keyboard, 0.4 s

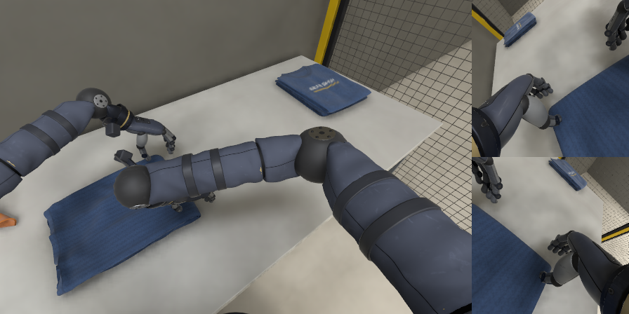R -121 509 306, -9 99 4, 70 4 71, 53, tips 15 13 124, 21 81 125, 4 82 125, -13 82 121, -28 84 109. L -239 508 472, 2 99 -11, -86 -4 -51, 54, tips 15 -13 124, 21 -81 125, 4 -81 125, -12 -82 122, -28 -84 109. Base. Head 0 48. Camera 1366, 0 74 67, 100 0 0

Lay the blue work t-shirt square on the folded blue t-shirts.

R> f25 s1 L> f25 j1
